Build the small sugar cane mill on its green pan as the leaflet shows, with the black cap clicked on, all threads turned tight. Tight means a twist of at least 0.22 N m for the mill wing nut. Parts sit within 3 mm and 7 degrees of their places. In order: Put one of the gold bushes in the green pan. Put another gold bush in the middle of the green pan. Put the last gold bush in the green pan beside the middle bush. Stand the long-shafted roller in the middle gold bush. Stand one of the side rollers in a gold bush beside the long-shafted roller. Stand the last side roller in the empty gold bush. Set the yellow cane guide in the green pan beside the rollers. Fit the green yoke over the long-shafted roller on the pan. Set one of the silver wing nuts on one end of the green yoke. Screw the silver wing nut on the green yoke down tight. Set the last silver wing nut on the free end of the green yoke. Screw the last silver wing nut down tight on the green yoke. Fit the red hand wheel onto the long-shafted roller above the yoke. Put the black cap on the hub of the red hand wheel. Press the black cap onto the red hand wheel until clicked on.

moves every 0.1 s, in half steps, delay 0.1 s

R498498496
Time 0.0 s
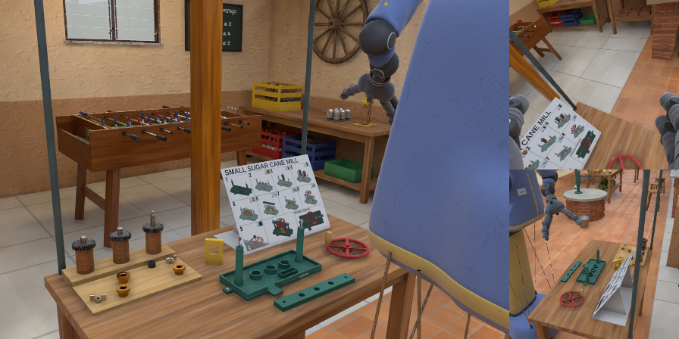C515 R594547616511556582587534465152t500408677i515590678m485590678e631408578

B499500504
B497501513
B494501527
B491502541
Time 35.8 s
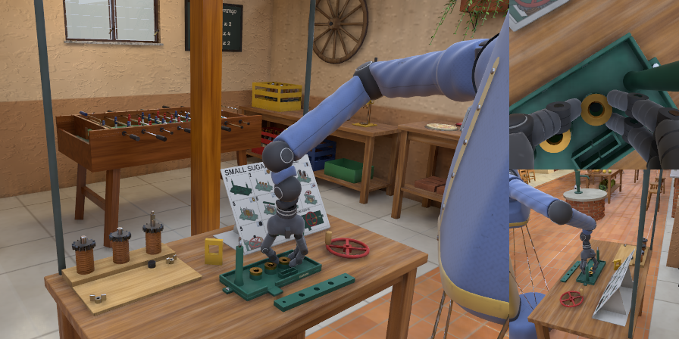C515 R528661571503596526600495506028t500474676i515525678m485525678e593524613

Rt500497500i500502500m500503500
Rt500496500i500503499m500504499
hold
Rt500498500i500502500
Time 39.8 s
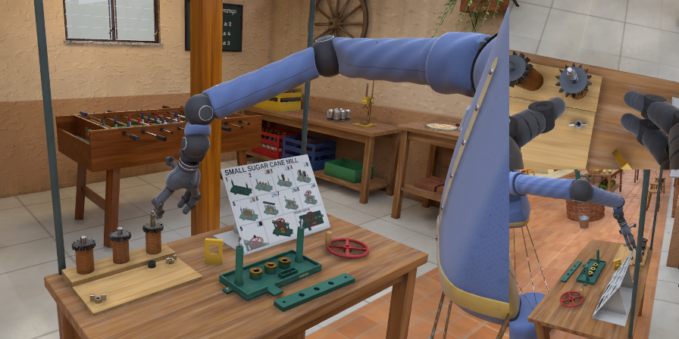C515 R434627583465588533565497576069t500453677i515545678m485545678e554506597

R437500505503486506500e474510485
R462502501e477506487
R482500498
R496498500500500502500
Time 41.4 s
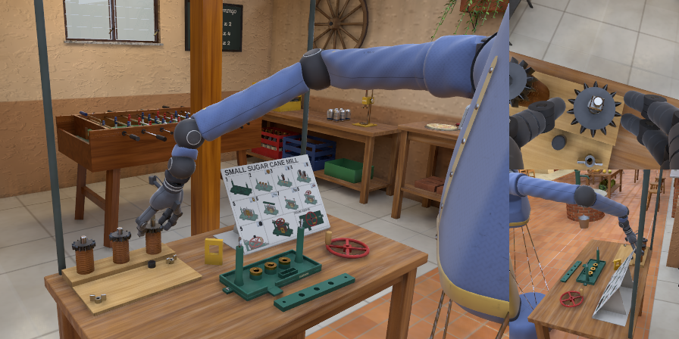C515 R424643584461586532561498580069t500453677i515545678m485545678e548516593

Rt500504500i500496500m500496500
Rt500512500i500488500m500488500
Rt500512500i500488500m500488500
Rt500512500i500487500m500488500
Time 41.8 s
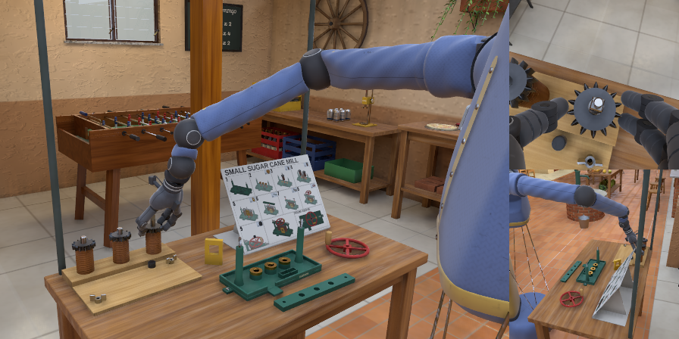C515 R424644585461587532561498580056t500460677i515539679m485539679e548516593

Rt500507498i500495498m500495498
Rt500520494i500486496m500486496
Rt500531489i500477493m500477493
Rt500531489i500476493m500475493
Rt500533488i500473492m500473492
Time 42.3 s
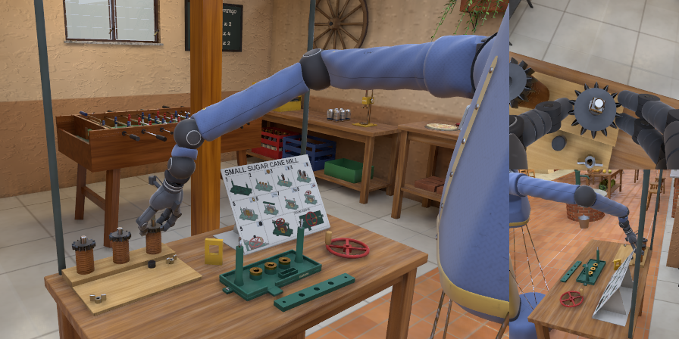C515 R424644585461587531560498580052t500463676i515537678m485538678e547516593

Rt500532489i500474493
Ri500475493m500472492
hold
hold
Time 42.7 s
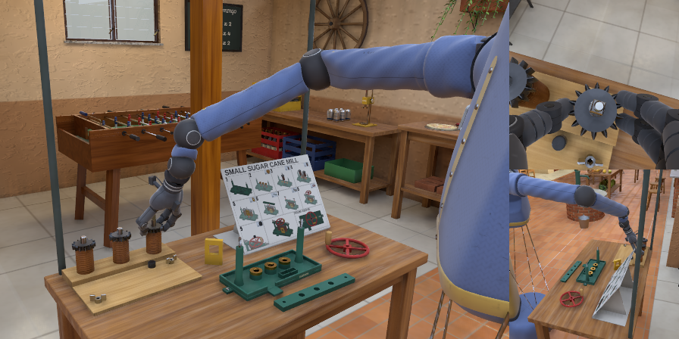C515 R424644584461587531560498580051t500463676i515535678m485538678e548516593

hold
hold
R502492498
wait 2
R502476496
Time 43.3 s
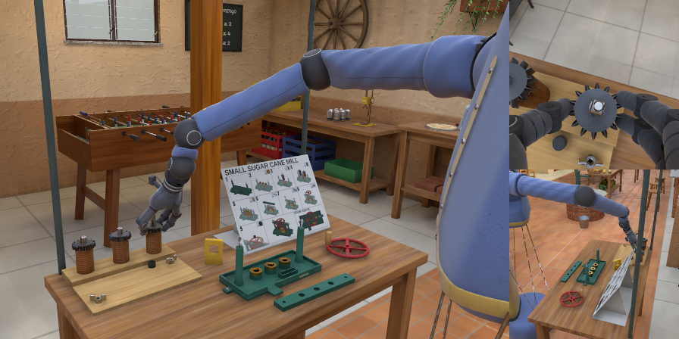C515 R424644584461587531560499580051t500463676i515535678m485538678e548516593

R506460497
R517442492
R536436484
R564436471m500477493
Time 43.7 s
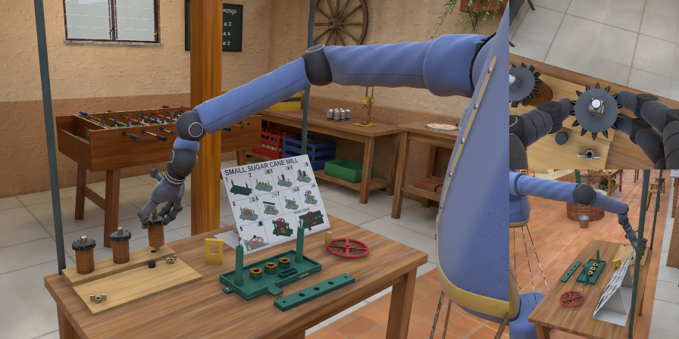C515 R428635583461586531560499580048t500464676i515536678m485534677e552511596

R587446464e549470532
R603456460e558474533
R607464460
R609474463
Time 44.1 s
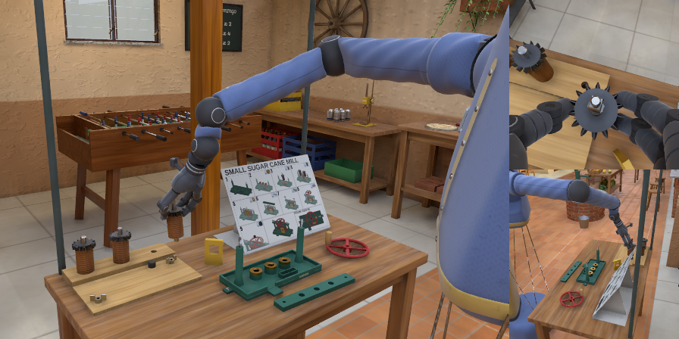C515 R450625575460586532560499580048t500464676i515536678m485534677e564504603

R611486467e561492529
R612492469e563496528
R614494471e565500528
R616500474e569506526
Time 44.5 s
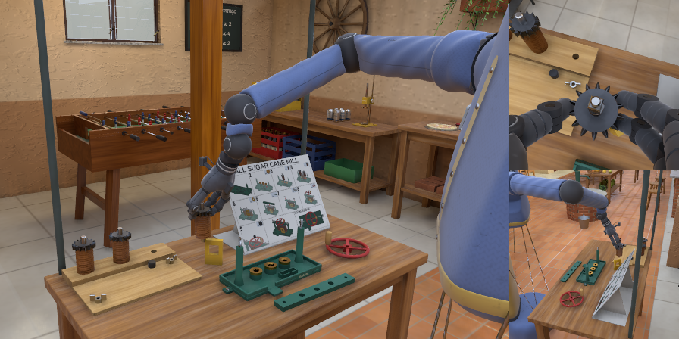C515 R470624570460586532560499580048t500464676i515536678m485534677e578503609

R616504476e570506524
R615510478e570510524
R615516478498502498500e574518521
R613516479e576518519
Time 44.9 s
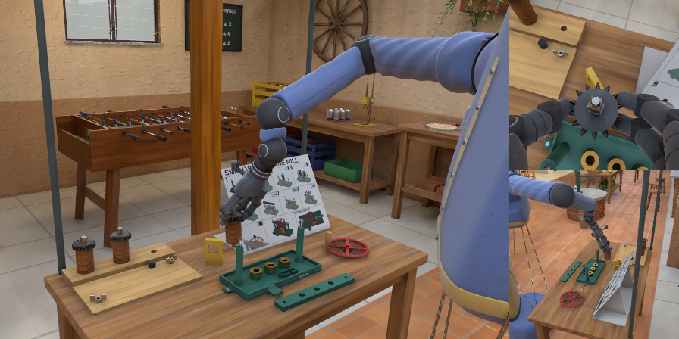C515 R497627565461586531561499579048t500464676i515536678m485534677e592505614

R609518483e578520519
R594520485e571520516
R580520485e561520509
R556514489e547516508
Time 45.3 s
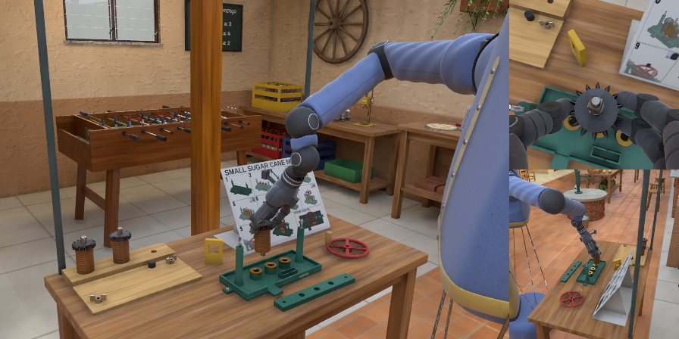C515 R514631563461587531561499579048t500464676i515536678m485534677e605509617

R535508492e535510508
R519502494e524506503
R509498495e514500502
hold
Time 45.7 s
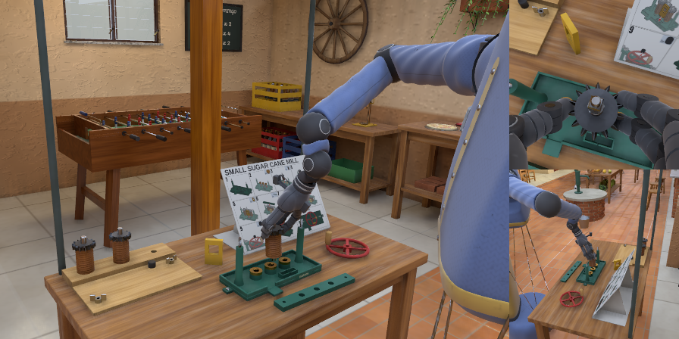C515 R518633562461587531561499579048t500464676i515536678m485534677e609510617

hold
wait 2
R500496496
hold
hold
